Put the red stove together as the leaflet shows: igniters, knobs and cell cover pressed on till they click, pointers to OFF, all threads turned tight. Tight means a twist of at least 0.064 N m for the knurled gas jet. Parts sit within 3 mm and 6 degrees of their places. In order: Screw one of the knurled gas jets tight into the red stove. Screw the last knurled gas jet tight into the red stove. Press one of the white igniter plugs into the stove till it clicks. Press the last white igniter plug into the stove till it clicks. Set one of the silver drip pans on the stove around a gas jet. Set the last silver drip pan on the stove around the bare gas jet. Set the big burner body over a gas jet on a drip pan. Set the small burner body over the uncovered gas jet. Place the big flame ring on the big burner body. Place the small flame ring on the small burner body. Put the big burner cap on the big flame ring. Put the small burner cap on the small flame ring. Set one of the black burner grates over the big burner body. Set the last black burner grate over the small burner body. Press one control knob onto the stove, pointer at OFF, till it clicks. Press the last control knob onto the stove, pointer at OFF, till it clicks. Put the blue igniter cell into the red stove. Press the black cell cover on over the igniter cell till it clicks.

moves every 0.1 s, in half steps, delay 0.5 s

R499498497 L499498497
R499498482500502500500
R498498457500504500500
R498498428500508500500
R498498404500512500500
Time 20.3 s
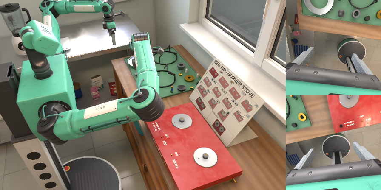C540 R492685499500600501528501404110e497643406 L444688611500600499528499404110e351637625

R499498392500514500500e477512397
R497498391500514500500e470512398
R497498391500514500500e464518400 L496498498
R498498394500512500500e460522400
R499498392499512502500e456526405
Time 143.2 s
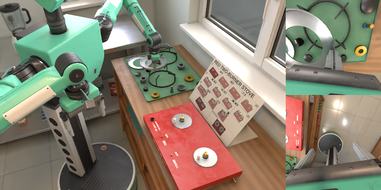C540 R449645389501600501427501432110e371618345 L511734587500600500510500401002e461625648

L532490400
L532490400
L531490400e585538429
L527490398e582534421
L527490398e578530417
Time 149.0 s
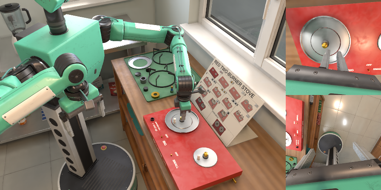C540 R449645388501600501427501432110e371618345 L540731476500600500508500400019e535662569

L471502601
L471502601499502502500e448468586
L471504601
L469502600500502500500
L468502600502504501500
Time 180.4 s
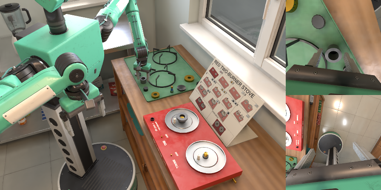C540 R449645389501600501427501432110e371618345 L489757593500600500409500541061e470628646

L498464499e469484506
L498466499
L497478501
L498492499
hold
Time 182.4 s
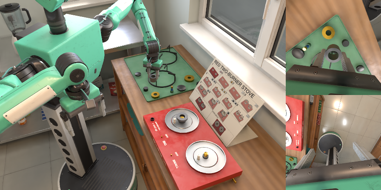C540 R450645389501600501427501432110e371617345 L507734563500600500410500543044e479634643

L541486400501504498500e581536414
L539486401500504500500e574528411
L539486401e566524409
L537486400498502499500e559518408
L537486400498504499500
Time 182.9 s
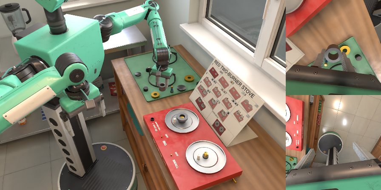C540 R449645388501600501427501432110e371617345 L520731536500600500411500546044e504648627

L537486400
L537486400501502498500
L536486402501504498500
L534486401
L535484399498502499500
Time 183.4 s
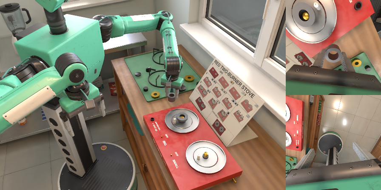C540 R449645388501600501427501432110e371617345 L531728508500600500412500548044e524656603

L534484401498504499500e520496399
L535486399e514494397
L535486399499502497500e508496391
L535486399499504497500e501498393
L534486401e494496392
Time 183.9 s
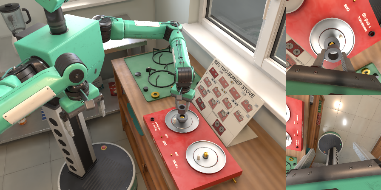C540 R449645388501600501427501432110e371617345 L541725480499600500414499551044e534660575

L534486401498502499500e488492391
L532486400498502499500
L531490402499504497500
L530510415
L524534432498502499500
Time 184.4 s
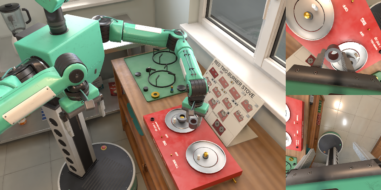C540 R449645388501600501427501432110e371618345 L551722451500600500416499554044e538659546

L515544463
L507540490
L502524505
hold
hold
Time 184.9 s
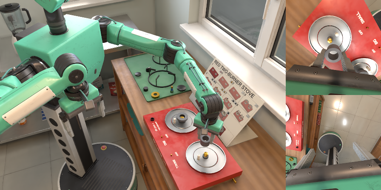C540 R449645388501600501427501432110e371617345 L559722425500600500417499555044e531657516

hold
hold
hold
L499496506
L498496508
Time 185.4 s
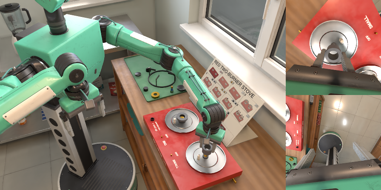C540 R449645388501600501427501432110e371617345 L561730421500600500417500556044e527661508

L499496506
hold
hold
L497512503
L497526503
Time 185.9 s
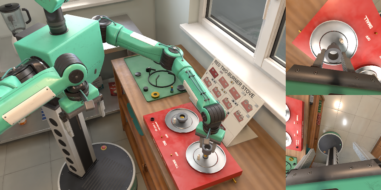C540 R449645388501600501427501432110e371617345 L561730421500600500417500556044e527661508

L497532503
L498530504
L497522503
L498514504
L498512504
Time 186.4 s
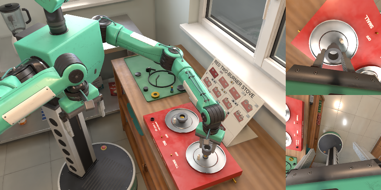C540 R449645388501600501427501432110e371617345 L561732422500600500417500556044e527662509

L498512504
L498506504
hold
hold
L498500504500500500512
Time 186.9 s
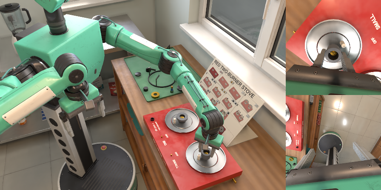C540 R449645388501600501427501432110e371617345 L561739422500600500417500556044e525666507

hold
hold
hold
L498484504e502488492
L498460504e507476499
L498438519500498500528e519472520
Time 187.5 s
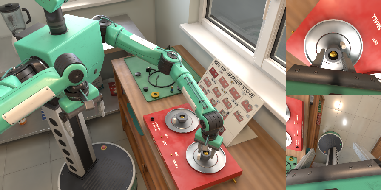C540 R449645388501600501427501432110e371617345 L560741422500600500417500556056e525667507

L493428543500496500500e532470554
L489440572500494500500
L486470597500492500500
L485494610500492500500
L486504612501492503500
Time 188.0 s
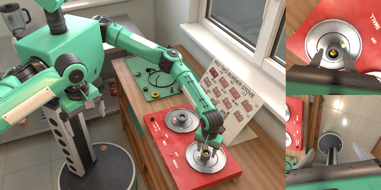C540 R449645388501600501427501432110e371617345 L561737422500600500417500556056e526664508

L485504610501492503500e512502604
L487504611500490500500e506498606
L486504612500490500500e500498606
L486504612501490503500e494500600
L489504611501490503500e488498598
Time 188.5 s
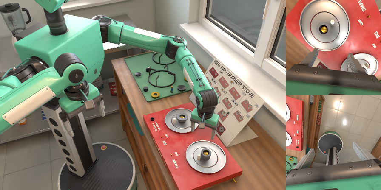C540 R449645388501600501427501432110e371618345 L558726442501600500414501551084e536660533

L491504610501492503500e483494600
L491502610500492500500
L491502610500490500500
L494502609500490500500
L494502609502492501500
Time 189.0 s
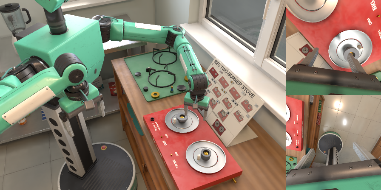C540 R449645388501600501427501432110e371618345 L555727471501600500410501543084e537660563

L496504610502492501500
L497502608499490502500
L498502609499490502500
L500502610500490500500e449472573
L502502606500490500500
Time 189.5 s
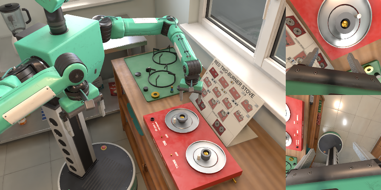C540 R449645388501600501427501432110e371618345 L553728501501600499406501535084e529658591

L505500605500492500500
L506502606502492501500
L508502607502490501500
L513502607500490500500
L517502607500492500500
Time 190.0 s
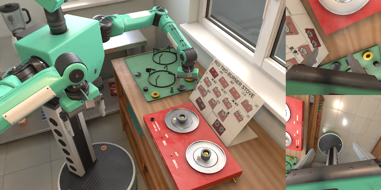C540 R449645389501600501427501432110e371618345 L553729532500600500403500526084e515652615

L522502605500492500500
L528502603501490498500
L533516596501490498500
L538534585500492500500
L535558569500494500500
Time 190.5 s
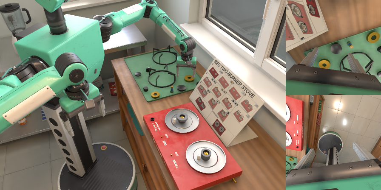C540 R449645389501600501427501432110e371618345 L556730562500600500402500518084e500645631

L525578542500496500500
L513578524
L505558509
L497534501
L496512498
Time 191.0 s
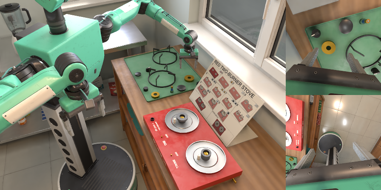C540 R449645389501600501427501432110e371618345 L565734589500600499400500509084e493641636

hold
hold
hold
hold
hold
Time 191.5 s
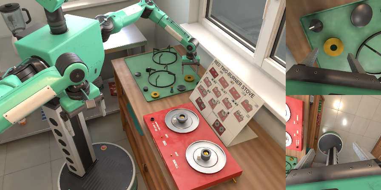C540 R449645389501600501427501432110e371618345 L569752596499600499400499508084e498647632

L495498496
hold
L497496497
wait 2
L498512499501498498500
L498524499
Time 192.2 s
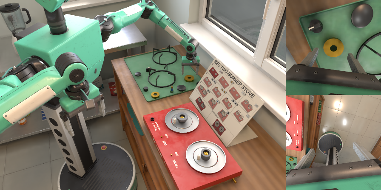C540 R449645389501600501427501432110e371618345 L569752595500600499400500508084e498647632

L497532501
L499532502e517510486
L498528499
L498520499
L496510500
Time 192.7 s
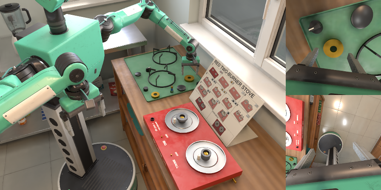C540 R449645389501600501427501432110e371618345 L569753595500600500400500507084e499647632

L497502501
hold
L498496499501500498460
L498496499501500498460
L498496499500500500460
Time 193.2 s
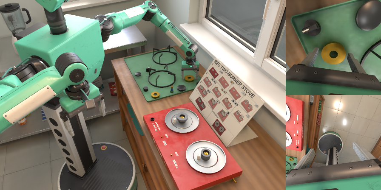C540 R449645389501600501427501432110e371618345 L569761595500600500400500507084e502650629

L498498499500500500490
L498496499500500500490
L498482499500500500490
L498466499
L497460501
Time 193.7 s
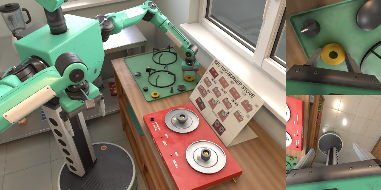C540 R449645389501600501427501432110e371618345 L569762595501600500400501507067e502650629

L496464500
L496476498
hold
hold
hold
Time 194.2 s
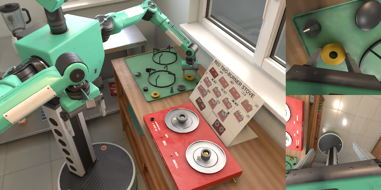C540 R450645389501600501427501432110e371618345 L569759595501600500400501507067e501649630

L497470497
L495442491
L489420475
L484412458
L480420434
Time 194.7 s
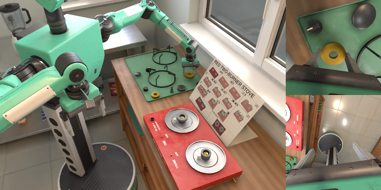C540 R449645389501600501427501432110e371618345 L569754595501600500400501507067e499647631

L477438415501500503500
L475458401
L473472395
L473478395
L473476395498500499500e542512466
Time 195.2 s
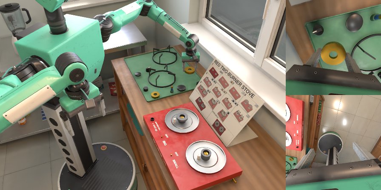C540 R449645389501600501427501432110e371618345 L567739590501600500400501507067e495643634

L471476395e548510458
L472478397
L472480397
L473478395
L471476395
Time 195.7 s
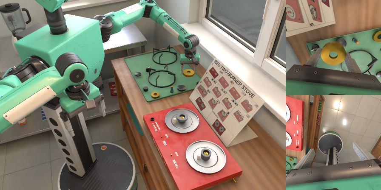C540 R449645389501600501427501432110e371618345 L561729563500600501400500506067e501646630

L471476395
L472478397
L472478397e550510419
L472478397e548506414
L474480398e543510412
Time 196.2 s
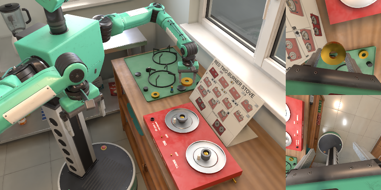C540 R449645388501600501427501432110e371618345 L554724534500600500400500506067e514650617

L474490398e538512407
L473506400
L479540425
L487566452
L492564479
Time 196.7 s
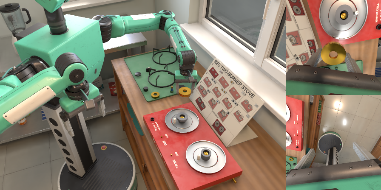C540 R449645388501600501427501432110e371618345 L546718505500600500400500506067e528653596

L497548497
L498526504
hold
hold
hold
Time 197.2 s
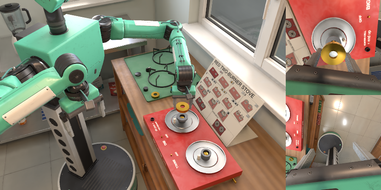C540 R449645388501600501427501432110e371618345 L541725482500600500400500506067e535660575

L499496502
hold
L500496504
hold
L498496504
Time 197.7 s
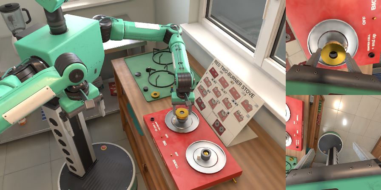C540 R449645388501600501427501432110e371618345 L540733481500600500400500507067e534664573

hold
hold
L500512500
L502524501
L502524501
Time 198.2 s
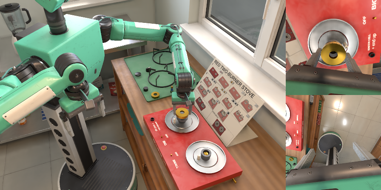C540 R449645388501600501427501432110e371618345 L541732481500600500400500507067e534663574

L499516502
L497506501
hold
hold
hold
L499500502500500500510
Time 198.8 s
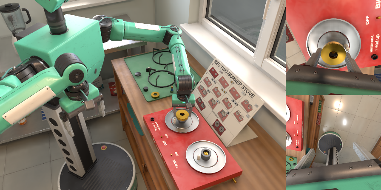C540 R449645388501600501427501432110e371618345 L541737481500600500400500506067e534665573

hold
hold
hold
L497486501
L497464503
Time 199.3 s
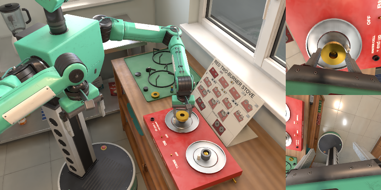C540 R449645388501600501427501432110e371618345 L541738481500600500400500506071e533666573

L492450518500500500492e503472517
L480448544500498500500
L468464569500496500500
L461490585500494500500
L459510594500494500500
L458518597500494500500
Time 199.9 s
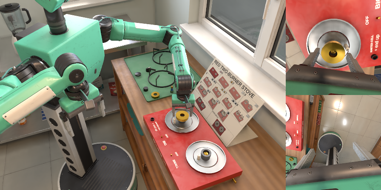C540 R449645388501600501427501432110e371618345 L541735481500600500400500506077e534665573

L456518596499494502500
L456516592501494503500
L456516592502494501500
L455516594500494500500
L457516595500494500500
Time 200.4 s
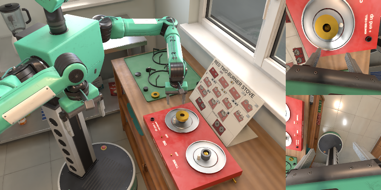C540 R449645388501600501427501432110e371618345 L533728500501600500400501503069e529659592

L457516595500492500500
L456518592500492500500
L456522592500494500500
L464536578502496501500
L473558558502496501500
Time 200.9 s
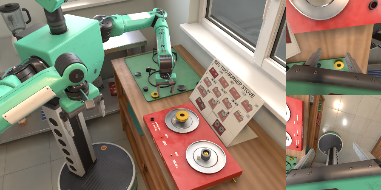C540 R449645388501600501427501432110e371618345 L521733526500600500400500497069e514655616

L484566535
L493554515
L498532504
L498512499
hold
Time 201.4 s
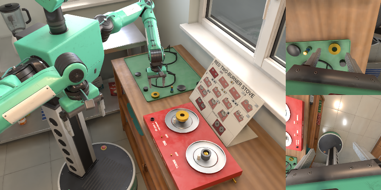C540 R449645389501600501427501432110e371618345 L510740550500600500400500491069e496645634

hold
hold
hold
hold
hold
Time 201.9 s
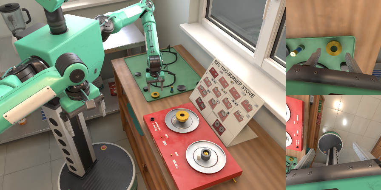C540 R449645388501600501427501432110e371618345 L508752555500600500401500490069e496648633

L498498499
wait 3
L498512499
L496524498
L496532500498500499500
L497532501
L499528502
L498522499e514508489
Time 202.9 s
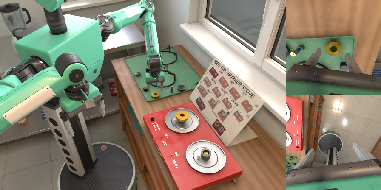C540 R449645388501600501427501432110e371618345 L508752555500600500401500490069e497648633

hold
L500502500
hold
L498498499500500500460
L498498499500500500460
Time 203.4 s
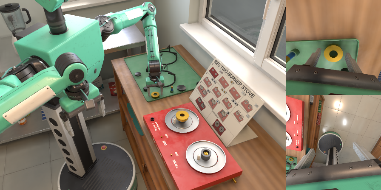C540 R449645389501600501427501432110e371618345 L508761555500600500401500490069e499652631

L498498499500500500460
L497498501500500500490
L497490501500500500490
L497474501500500500490
L500464500
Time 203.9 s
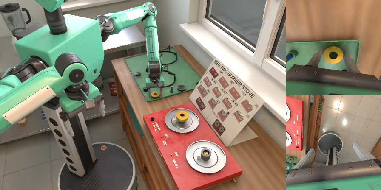C540 R449645388501600501427501432110e371617345 L508762554500600500401500490053e500652630

L499464502
L497472501
hold
L498496499
hold
hold
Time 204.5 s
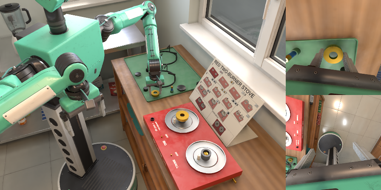C540 R449645388501600501427501432110e371617345 L508758555500600500401500490053e499650631

L499474497
L501446494
L506424478
L514416460
L523428436
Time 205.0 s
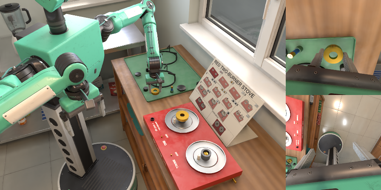C540 R449645388501600501427501432110e371617345 L508755555500600500401500490053e498648632

L531448417
L538468407
L540482404e579534419
L536486402
L536486402
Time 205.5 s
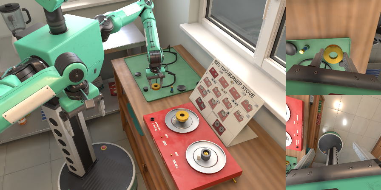C540 R449645389501600501427501432110e371617345 L510740550500600500401500490053e496645633

L538488403
L538488403
L539486401
L539488401
L538488403
